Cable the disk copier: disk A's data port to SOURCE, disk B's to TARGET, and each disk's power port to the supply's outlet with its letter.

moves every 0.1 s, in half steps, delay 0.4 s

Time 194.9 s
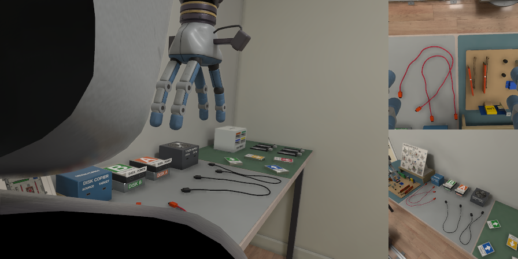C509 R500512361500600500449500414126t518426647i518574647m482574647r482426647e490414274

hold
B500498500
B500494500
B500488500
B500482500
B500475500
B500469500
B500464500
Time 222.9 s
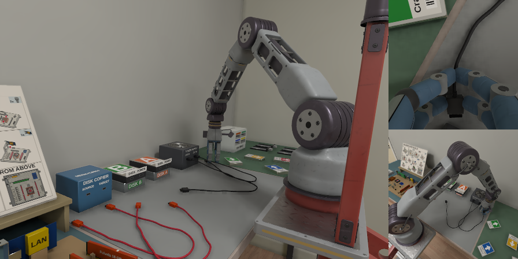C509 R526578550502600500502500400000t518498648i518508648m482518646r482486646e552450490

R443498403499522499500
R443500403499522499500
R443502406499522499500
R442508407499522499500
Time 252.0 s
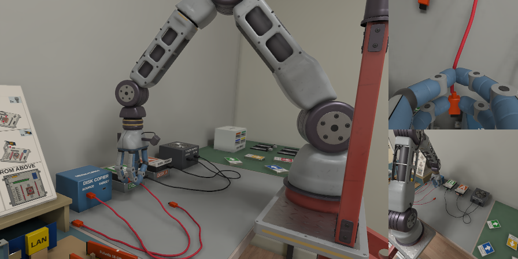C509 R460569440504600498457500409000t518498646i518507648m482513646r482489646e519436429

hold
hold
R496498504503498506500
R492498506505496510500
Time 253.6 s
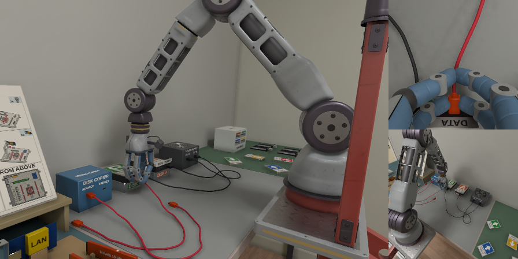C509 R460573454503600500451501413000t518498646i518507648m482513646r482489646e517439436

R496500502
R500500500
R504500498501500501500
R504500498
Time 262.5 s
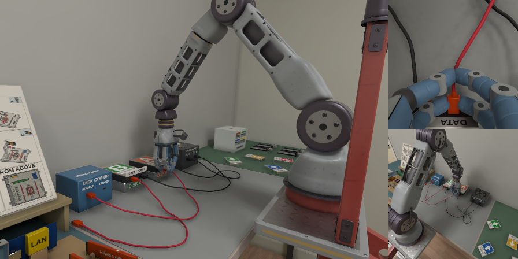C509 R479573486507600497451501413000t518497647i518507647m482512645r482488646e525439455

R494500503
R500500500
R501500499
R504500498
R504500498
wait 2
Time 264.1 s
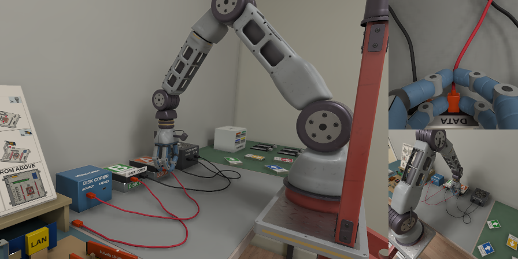C509 R479573486506600498451501413001t518491645i518508645m482514646r482486646e526439454

R504468449499498501500
R489474415
R474484399500496500500
R465494396501496501500
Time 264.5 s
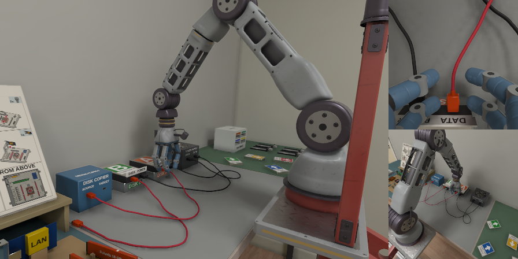C509 R480571485506600498451501413029t518477646i518522647m482523646r482477647e527438454

R464500395
R463500397499496501500
R463502397499496501500
R463500397500496503500
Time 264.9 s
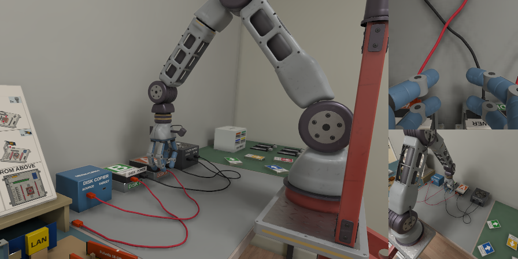C509 R476566467505600498453501412030t518477646i518523647m482523646r482477647e529432444

R461500395
R463500397499496501500
R463502397499496501500
R463502397500496503500
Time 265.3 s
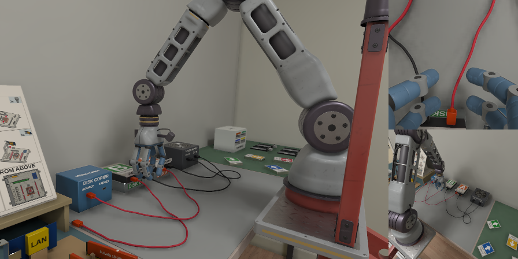C509 R468567445504600499455501411030t518477646i518523647m482523646r482477647e525432432

R460506397
R460512399499496501500
R457528405499496501500
R456536415500496503500
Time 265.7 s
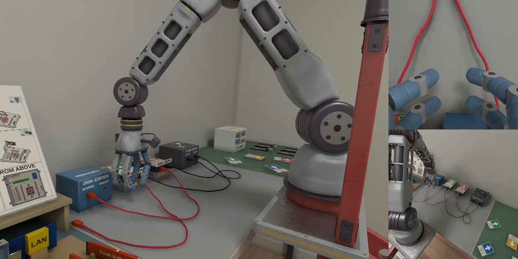C509 R460567423503600499457501410030t518477646i518523647m482523646r482477647e521433421

R464536439
R476526461499498501500
R487514482499498501500
hold
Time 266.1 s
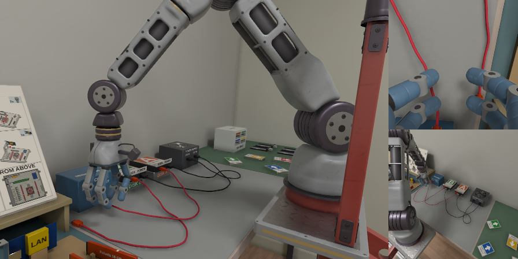C509 R450571402502600500460501408030t518477646i518523647m482523646r482477647e515438409

R500500500
hold
R500502503
R503506514501500499500
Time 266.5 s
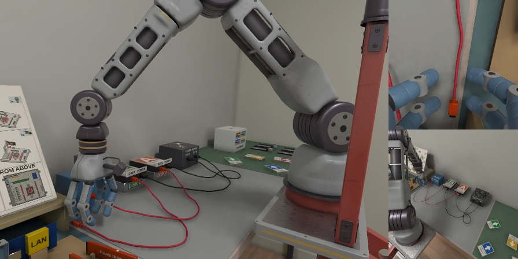C509 R446576395501600500461501408030t518477646i518523647m482523646r482477647e509444404

R507514525503500497500
R507526525504500496500
R503532517
R500524508
R500512503
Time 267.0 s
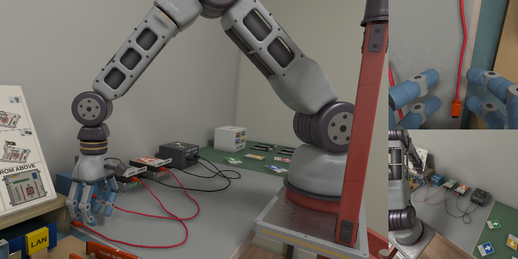C509 R446576396502600501461501408030t518477646i518523647m482523646r482477647e509445404

R504504498
R511502497
R522500494501500499500m500500501
R532500492
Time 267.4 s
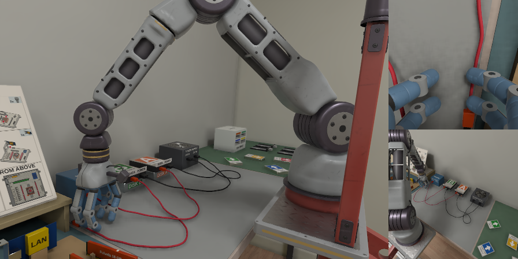C509 R447582400503600502461503408030t518477646i518523647m482523646r482477647e506448406

R535500492
R530500495
R515490495500502500500
R501478496499504501500
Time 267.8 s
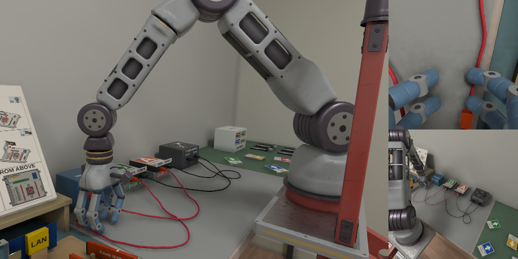C509 R450582399504600502461504408030t518477646i518523647m482522646r482477647e507447405

R481474494499508501500
R466478490497512503500
R461488489497512503500
R470496491497510503500
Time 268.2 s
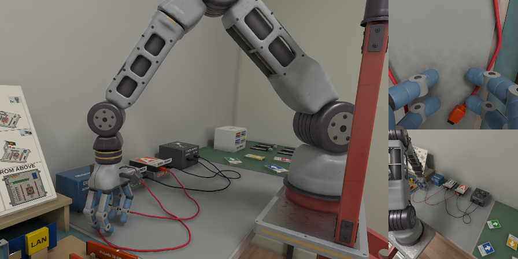C509 R455580397503600502461503408030t518477646i518523647m482523647r482477647e510444404

R483500495
hold
hold
hold
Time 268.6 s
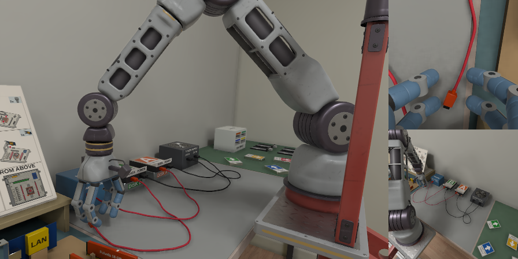C509 R448577395501600501453501412030t518477646i518523647m482523647r482477647e510443404

hold
hold
R496512504500506500500i500499500m500498500r500501500
R495522509500510500500m500498499
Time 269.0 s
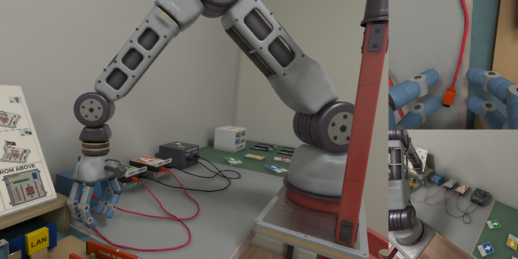C509 R447576395501600500452500412030t518477646i518523647m482523647r482477647e509444404

R495528509500510500500t500506499i500491497m500490497r500509498
R497526506500506500500t500501500i500498500m500499500r500501500
R497520503t500501500i500498500m500498500r500502500
R499510501t500500501i500503501m500503501r500498501
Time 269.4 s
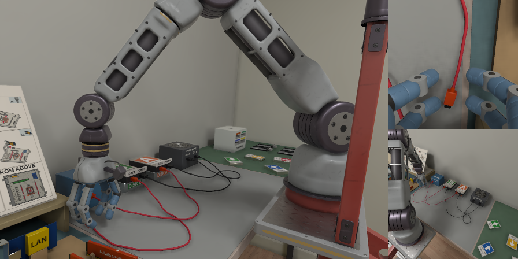C509 R446578396501600500450500414029t518477646i518522647m482522647r482477647e509445404

R500506500
hold
hold
R500502500t500502500i500499500m500499500r500501500
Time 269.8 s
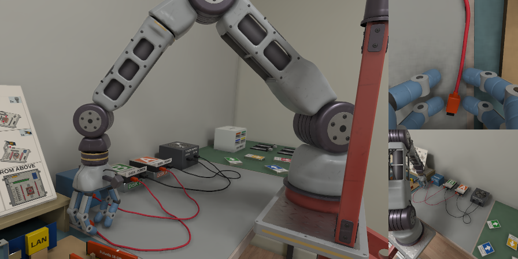C509 R446583397501600500447500415024t518479646i518519646m482518646r482481646e506448405

R497502500t500505500i500496500m500496500r500504500
hold
Rt500506499i500496500m500496500r500504500
R500502500t500506499i500496500m500496500r500504500
Rt500506499i500496500m500496500r500504500
Rt500504500i500495500m500496500r500505500
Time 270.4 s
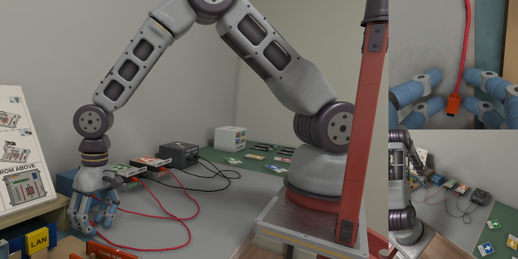C509 R446583397501600500447501415022t518481647i518519646m482518646r482481646e505448405

Rt500504500i500495500m500501500r500500499
Rt500504501i500495500m500501500r500500499
Rt500504501i500495500
Rt500505500i500495500r500499500
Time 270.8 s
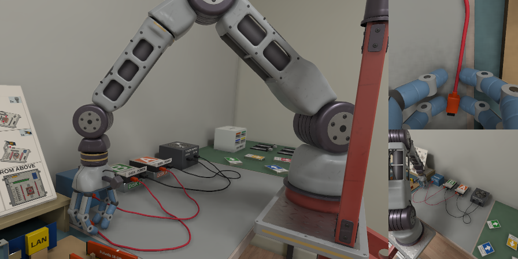C509 R445583397501600500447501415010t518488646i518514646m482514647r482485647e505448405

Rt500506500i500495500
Rt500506499i500494499
Rt500507499i500493499
Ri500492499
